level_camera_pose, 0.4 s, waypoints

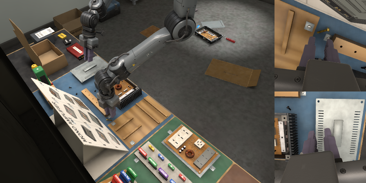R -315 736 907, -20 94 -27, -80 0 60, 18. L -180 822 599, -3 100 -7, -80 2 60, 21. Base. Camera 868, -5 75 66, 100 7 0
R421684477480594473420500560018 L455705400497600493420502560021 B500500500

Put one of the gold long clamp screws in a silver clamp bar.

R421684477479594472420500560018 L450706396512599505455501589021
